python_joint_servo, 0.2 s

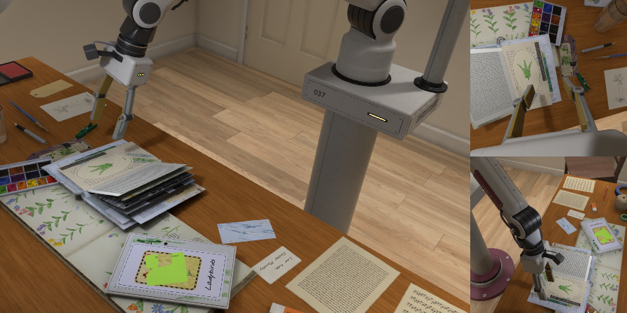R joints 24 50 76 -4 35 -22, 662 -302 95, 28 -17 -95, -2 -99 17, 70. Camera 1195 472 650, -66 -50 -57, -64 76 8
arm.servo_j([0.425, 0.879, 1.333, -0.069, 0.602, -0.380])
arm.gripper.move(0.070)

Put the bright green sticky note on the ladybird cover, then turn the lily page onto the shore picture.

arm.servo_j([0.434, 0.822, 1.292, -0.060, 0.699, -0.401])
